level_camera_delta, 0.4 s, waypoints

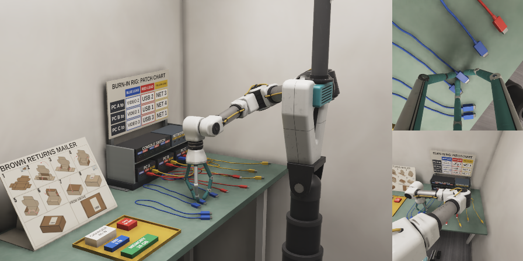R 6 761 1897, 4 100 -4, 82 -6 -57, 21, tips 0 -11 200, 21 12 200, -13 8 200. Base. Camera 781, 0 25 97, 100 0 0

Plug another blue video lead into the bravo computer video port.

R500507500500500500499t500500500i499500501m500500500 B500499500
